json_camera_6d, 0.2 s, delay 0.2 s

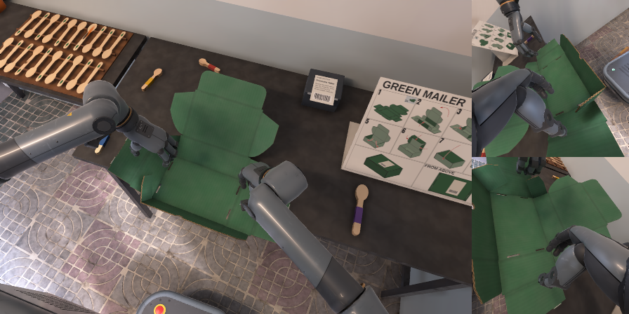R 44 98 841, -1 61 79, -39 -73 56, 50, tips 16 13 123, 27 79 125, 6 80 124, -16 80 121. L -226 0 851, -14 43 89, -97 -26 -2, 68, tips 17 2 124, 27 -82 125, 6 -82 125, -16 -82 121. Base. Camera 1659, 0 -47 -88
{"right": {"position": [0.044, 0.098, 0.841], "rotation": [-0.921, 0.304, -0.242, -0.389, -0.734, 0.557], "gripper": 0.050, "thumb": [0.016, 0.013, 0.123], "index": [0.027, 0.079, 0.125], "middle": [0.006, 0.080, 0.124], "ring": [-0.016, 0.080, 0.121]}, "left": {"position": [-0.226, 0.000, 0.851], "rotation": [-0.219, 0.865, -0.451, -0.966, -0.257, -0.024], "gripper": 0.068, "thumb": [0.017, 0.002, 0.124], "index": [0.027, -0.082, 0.125], "middle": [0.006, -0.082, 0.125], "ring": [-0.016, -0.082, 0.121]}, "base": [0.000, 0.000, 0.000]}

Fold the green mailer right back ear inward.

{"right": {"position": [0.076, 0.101, 0.836], "rotation": [-0.986, 0.026, -0.164, -0.122, -0.783, 0.610], "gripper": 0.050, "thumb": [0.017, 0.014, 0.123], "index": [0.026, 0.079, 0.125], "middle": [0.006, 0.080, 0.124], "ring": [-0.016, 0.080, 0.121]}, "left": {"position": [-0.177, 0.027, 0.903], "rotation": [-0.170, 0.877, -0.450, -0.985, -0.168, 0.044], "gripper": 0.051, "thumb": [0.017, -0.012, 0.124], "index": [0.027, -0.079, 0.125], "middle": [0.006, -0.080, 0.125], "ring": [-0.016, -0.080, 0.121]}, "base": [0.000, 0.000, 0.001]}
